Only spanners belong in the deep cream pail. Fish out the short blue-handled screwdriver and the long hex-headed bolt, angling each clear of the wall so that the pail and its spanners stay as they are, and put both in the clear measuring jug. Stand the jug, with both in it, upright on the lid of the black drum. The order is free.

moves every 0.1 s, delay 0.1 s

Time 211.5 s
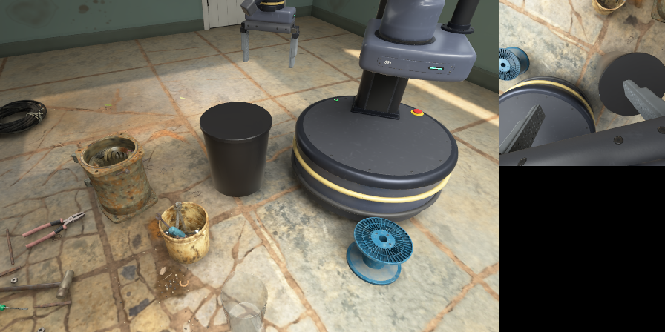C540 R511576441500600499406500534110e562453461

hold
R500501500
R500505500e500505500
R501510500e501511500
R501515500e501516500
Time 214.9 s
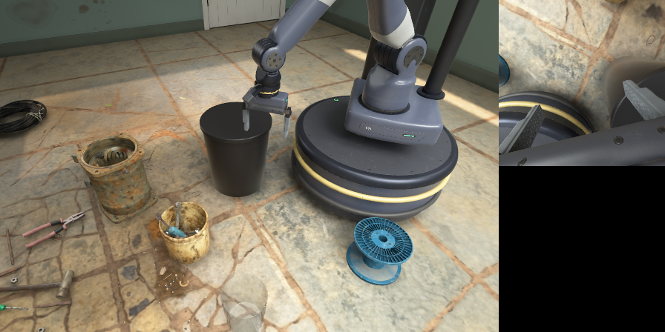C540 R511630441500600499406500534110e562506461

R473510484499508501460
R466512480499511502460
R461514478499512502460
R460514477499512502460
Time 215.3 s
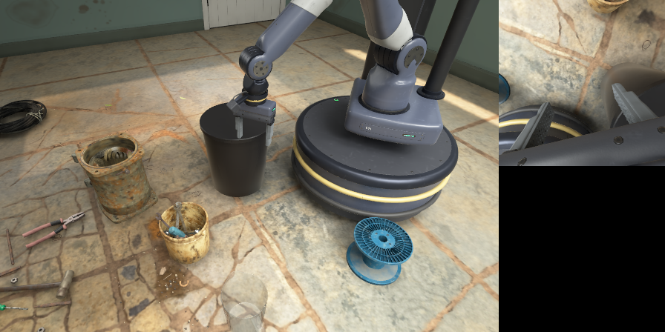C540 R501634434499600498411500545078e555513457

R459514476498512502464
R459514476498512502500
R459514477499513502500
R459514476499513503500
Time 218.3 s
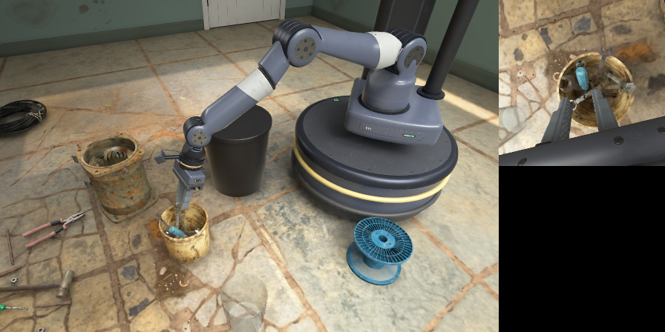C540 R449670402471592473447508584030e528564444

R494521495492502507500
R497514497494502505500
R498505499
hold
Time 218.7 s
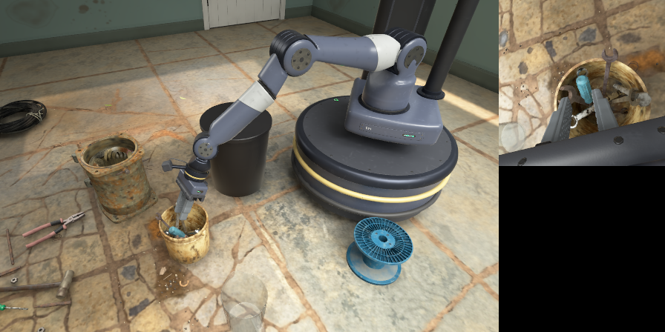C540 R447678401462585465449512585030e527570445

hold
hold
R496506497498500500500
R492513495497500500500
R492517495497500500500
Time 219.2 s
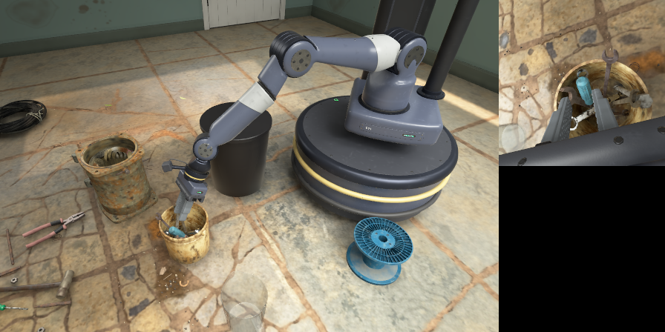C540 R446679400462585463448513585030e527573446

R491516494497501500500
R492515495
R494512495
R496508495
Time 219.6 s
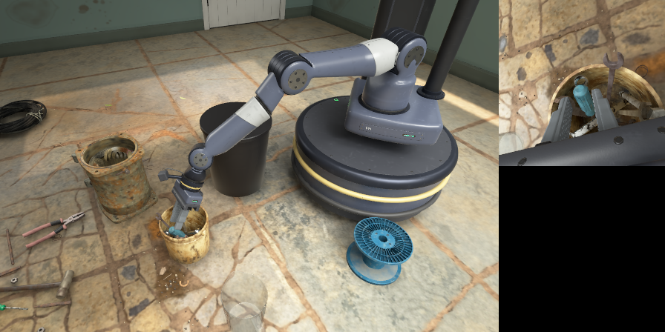C540 R442687398462584461449516585030e526585446

R497507496
R498504498
R498502499
hold
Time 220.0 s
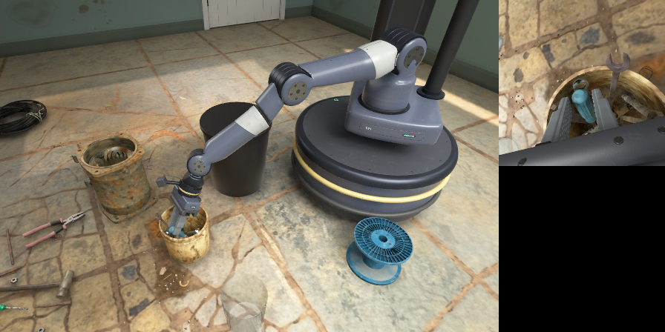C540 R441690396462584461449516585030e527592446

R500500500
hold
R500499500500500500470
hold
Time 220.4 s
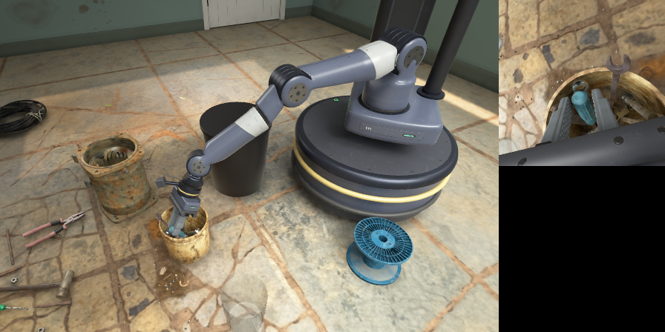C540 R440690396462584461449516585030e527593446

hold
hold
hold
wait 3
R497491499500500501500
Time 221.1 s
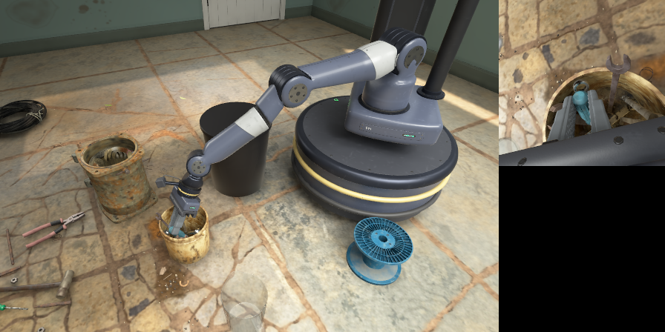C540 R440691396462584461449516585020e527593446

R493482498
R490477497499500502500
R489477497498500503500
R486470496498500504500
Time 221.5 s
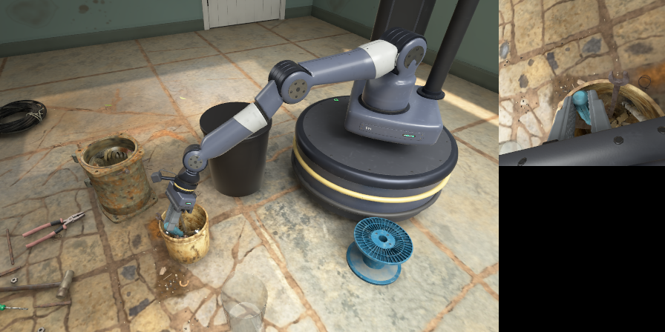C540 R437684395460582460449516584020e527590445

R484463496498500505500
R484458496498500505500
R486456496498500504500
R490452495500500503500
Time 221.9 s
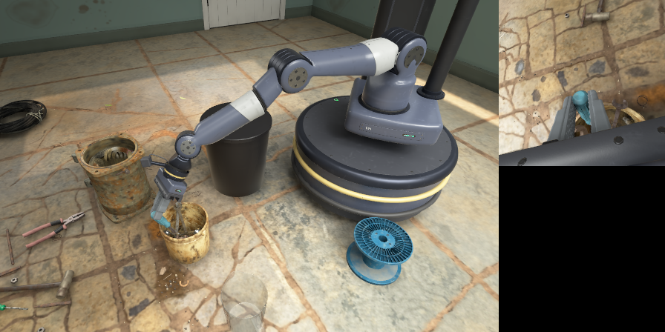C540 R430668393455578458448515584020e526583446

R498451492502501502500
R514462482502501502500
R529478473502501502500
R537492469503501501500
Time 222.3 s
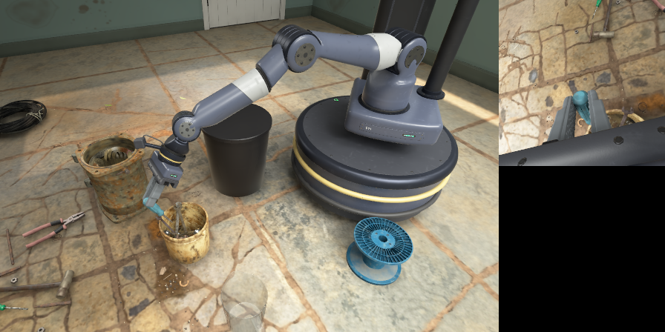C540 R433651387451578460448512585020e528567443

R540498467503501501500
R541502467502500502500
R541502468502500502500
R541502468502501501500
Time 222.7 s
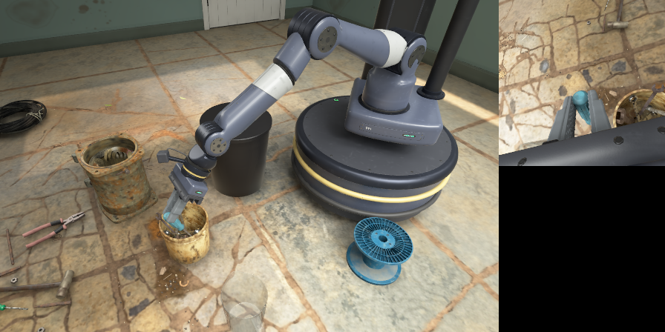C540 R450650373449578463449507586020e536555433

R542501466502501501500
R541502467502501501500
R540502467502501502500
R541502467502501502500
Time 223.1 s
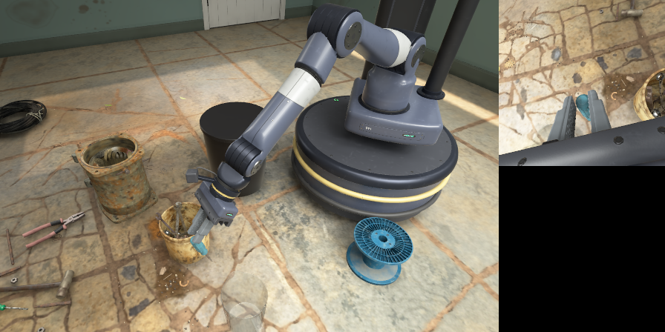C540 R468652359447578467450503586008e545551423

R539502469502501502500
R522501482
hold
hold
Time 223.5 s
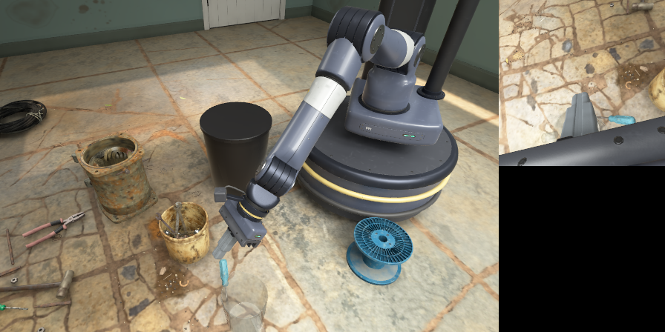C540 R481653349445578469451500587000e554550414

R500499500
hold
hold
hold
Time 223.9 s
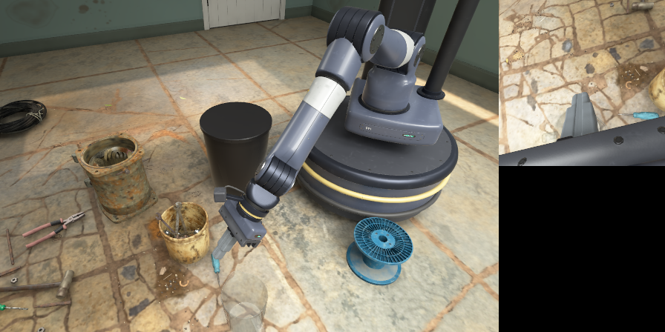C540 R481652348445578469451500587000e554550414

hold
R500503503499503499534
R500507507497507498500
R499511511496511496500
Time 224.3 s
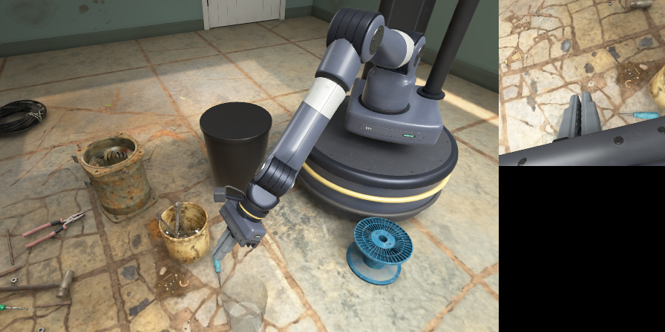C540 R481654349445578470453502588008e554550414

R498515513495513495500
R498517514494515494500
R499518515494516494500
R499518515494516494500
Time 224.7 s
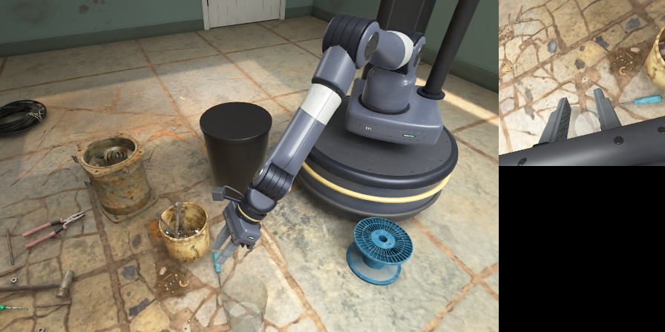C540 R480661355446580475473512596034e552553415

R499518516494516494500
R498518515494516494500
R499518515494517494500
R499518515494516494500
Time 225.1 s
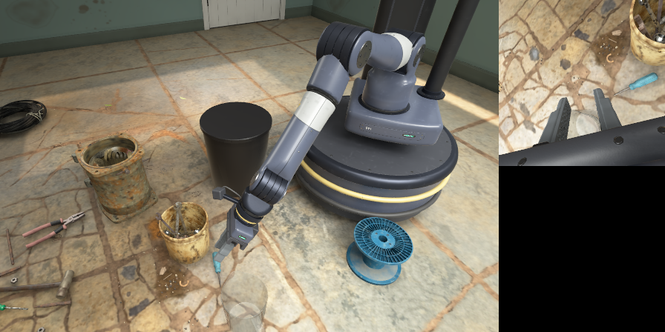C540 R479669361448583481499522598034e550558415

R499519515493516494500
R499518515493516494500
R499519515494516493500
R499517515494516493500
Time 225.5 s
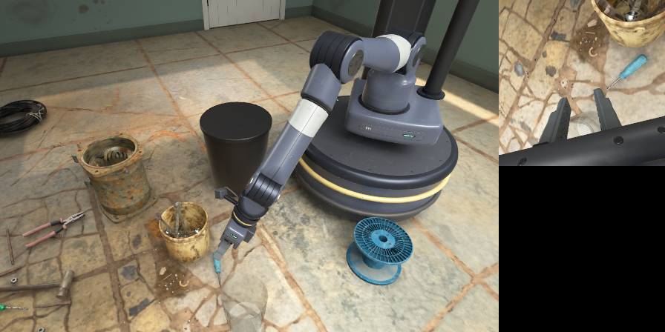C540 R479677368452586485525530592034e547562416

R499518515494516494500
R499518514494516494500
R500519515494516494500
R499517515494516494500
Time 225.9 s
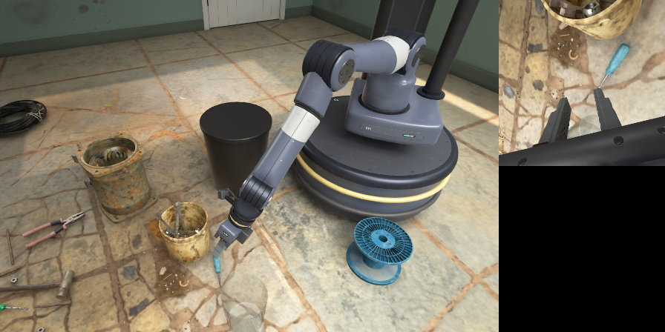C540 R479686374458590488550534580034e544568418

R500518514494516494500
R500518514494516494500
R499518515494516494500
R499518514493516494500
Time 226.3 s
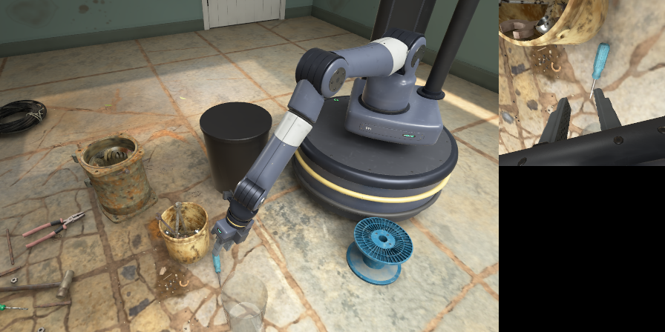C540 R478694381463593490570535562034e541573421

R500518513493516494500
R499516513494515494500
R500513511496512495500
R499509508497509497500
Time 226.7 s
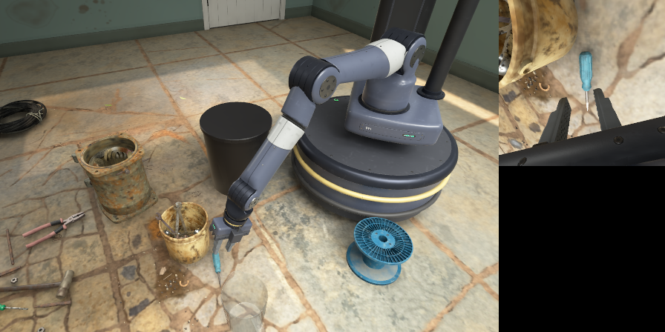C540 R478702386470595489586532541034e538579424

R500505504498505498500
R501502502499502499500
hold
R500499500
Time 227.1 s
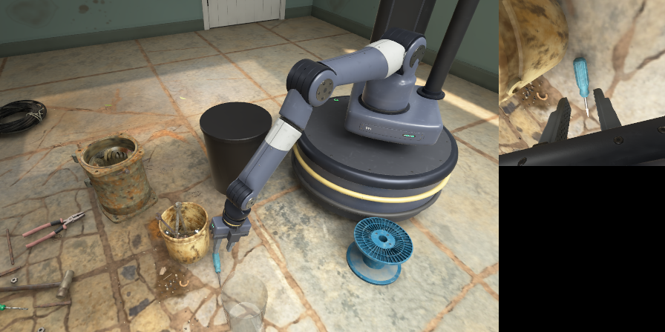C540 R478704388472595489589531534034e537582426

hold
R499501500
R498509500500502500500
R496518499500503500500
R495522498500503500500
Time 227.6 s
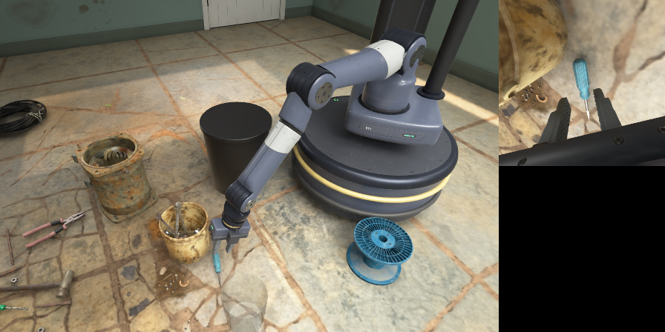C540 R477707388472595490590530532034e537584426

R495522498500503501500
R495519499
R495516499
R496512499
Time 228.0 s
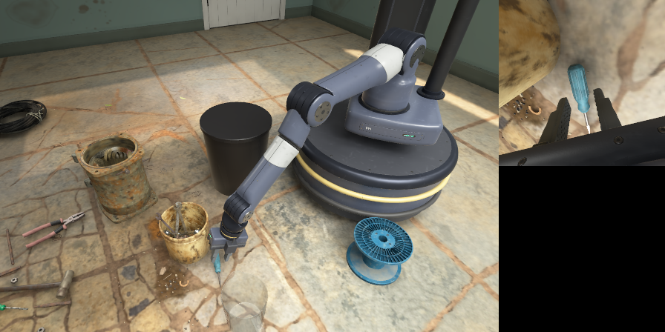C540 R475716387471595491590531530034e538597426

R497510499
R498507499
R498503499
R499500500
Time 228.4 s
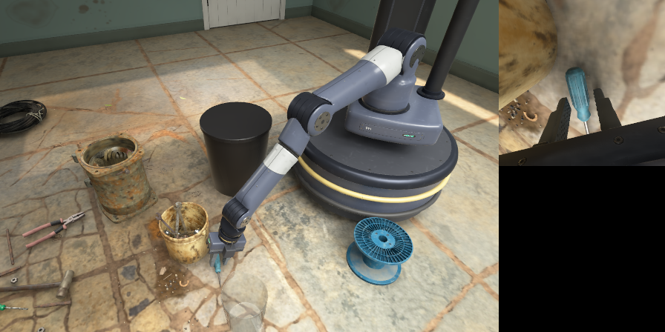C540 R474721387471595491590531530034e539605428

hold
R500499500500500500466
hold
hold
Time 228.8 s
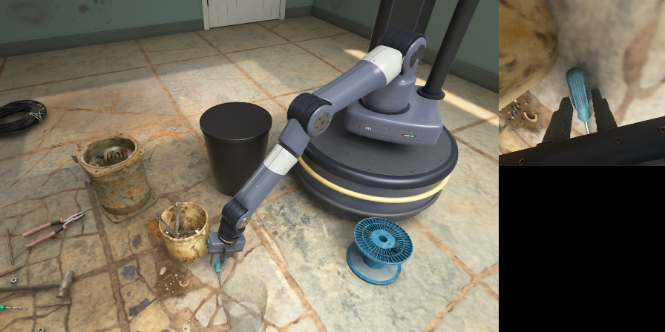C540 R474721387471595491590531530024e539605428

hold
hold
hold
R510496503500499499500
R520491506500498498500
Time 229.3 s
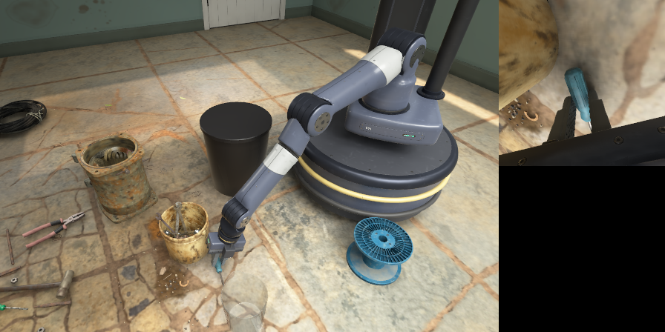C540 R474720387471595491590531530020e539605428

R526490507502495496500
R529493508504492493500
R533496509505489491500
R536498510505487489500
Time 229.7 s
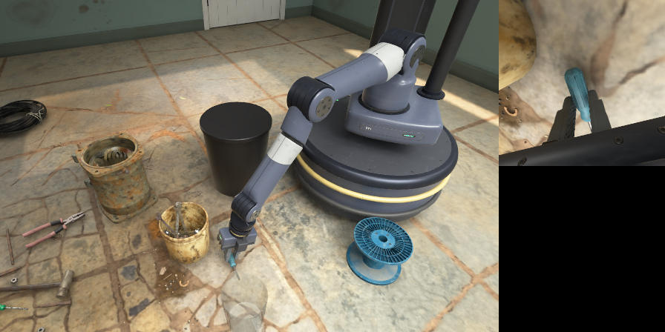C540 R486717390479597492589523539020e538593425

R536499511506487489500
R533499510506487489500
R527502508504490492500
R521504506503494495500
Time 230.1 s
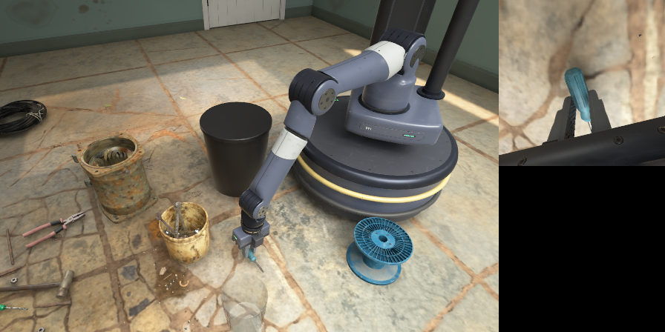C540 R501717394495600498582505557020e538587424

R517506505502496496500
R514507504501497497500
R508505503
R503501501500500500514
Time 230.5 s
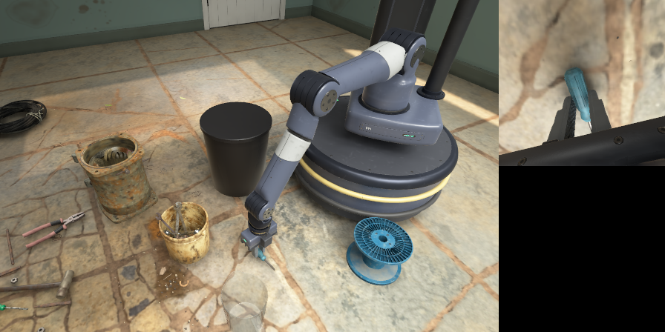C540 R508720397500600500579500562020e539588423

hold
R501500500
hold
hold
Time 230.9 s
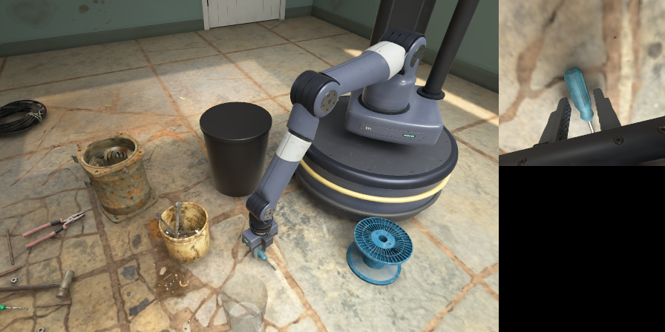C540 R508721397500600500579500562034e539588423

R499499501497500498500
R499500501494500495500
R499500501491500493500
R499500502489500491500
